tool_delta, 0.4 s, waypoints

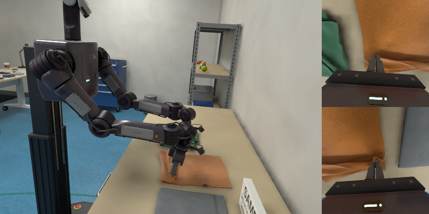R 91 571 872, -20 98 3, -14 0 -99, 4. L 136 570 1073, -12 99 2, -13 0 -99, 2. Base. Camera 1417, 2 29 96, 100 -6 0

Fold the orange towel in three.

R522500514500489500496 L525500517501490500502 B500500500
